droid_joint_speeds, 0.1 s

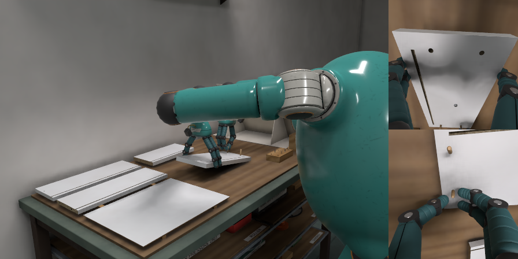R joints 91 38 -70 65 94 -83 -52, 573 -89 56, -10 17 -98, -10 98 18, 14, tips 0 -16 145, 12 15 146, -12 14 146. L joints 87 49 -67 94 -98 89 70, 504 128 68, 0 1 -100, 99 11 0, 126, tips 0 78 144, 12 -77 145, -12 -76 146. Torso joints 450. Base. Camera -387 979 480, 71 -66 -24, -68 -73 -3

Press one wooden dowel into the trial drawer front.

[0.08, 0.09, 0.06, 0.10, 0.05, -0.12, 0.05, 0.89, 0.000, 0.000, 0.000, 0.000, 0.000, 0.000, 0.000, 0.000, 0.000, 0.00, 0.00, 0.00, 0.00, 0.00, 0.00, 0.00, 0.03, 0.000, 0.000, 0.000, 0.000, 0.000, 0.000, 0.000, 0.000, 0.000, 0.000, 0.000, 0.000, 0.00]
